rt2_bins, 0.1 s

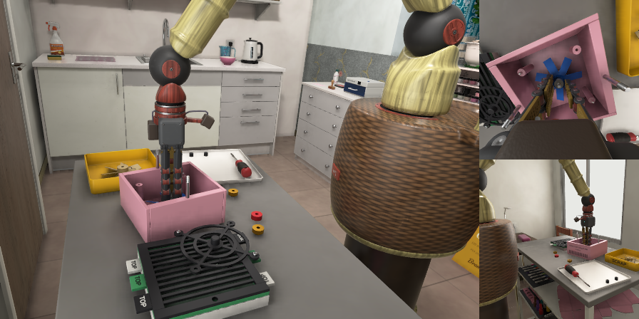R 629 147 66, 0 0 -100, 24 -97 0, 26. Camera 510 848 434, -4 -93 -37, -100 2 7

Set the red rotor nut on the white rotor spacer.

0 128 128 136 128 128 132 204
